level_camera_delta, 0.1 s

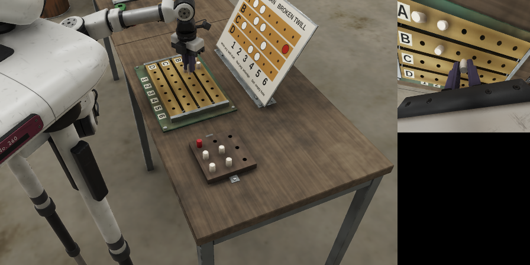R -73 773 1091, 0 100 -1, 78 0 -63, 16. Base. Camera 1722, -4 71 70, 100 5 0

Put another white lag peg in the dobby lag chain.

R496512515501500500484 B500500500
